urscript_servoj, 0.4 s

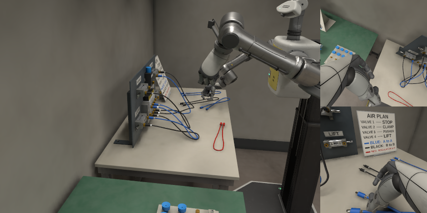R joints 5 81 -34 127 -163 47 -60, 474 -355 59, 33 44 -84, 79 -61 -1, 12, tips 16 31 122, 18 70 124, 7 47 80, -11 43 71. L joints 9 95 17 82 -69 101 -121, 457 503 463, -13 -74 -66, -60 -48 64, 13, tips 16 -31 122, 18 -71 123, 7 -47 80, -11 -43 71. Torso joints 743. Base. Camera 472 1555 759, 16 -91 -37, -99 -17 0
servoj([0.0833, 1.4106, -0.5887, 2.2222, -2.8471, 0.8286, -1.0455]) # right
rq_move(226) # right
set_thumb([0.016, 0.031, 0.122]) # right
set_index([0.018, 0.070, 0.124]) # right
set_middle([0.007, 0.047, 0.080]) # right
set_ring([-0.011, 0.043, 0.071]) # right
servoj([0.1494, 1.6585, 0.2983, 1.4364, -1.2036, 1.7543, -2.1128]) # left
rq_move(224) # left
set_thumb([0.016, -0.031, 0.122]) # left
set_index([0.018, -0.071, 0.123]) # left
set_middle([0.007, -0.047, 0.080]) # left
set_ring([-0.011, -0.043, 0.071]) # left
set_torso([0.743])
set_base([0.000, 0.000, 0.0000])

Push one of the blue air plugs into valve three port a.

servoj([0.0604, 1.3916, -0.5677, 2.2193, -2.8660, 0.8284, -1.0542]) # right
set_thumb([0.016, 0.030, 0.122]) # right
servoj([0.1498, 1.6594, 0.2983, 1.4368, -1.2038, 1.7543, -2.1124]) # left
rq_move(225) # left
set_thumb([0.017, -0.030, 0.122]) # left
set_base([0.000, 0.000, -0.0002])
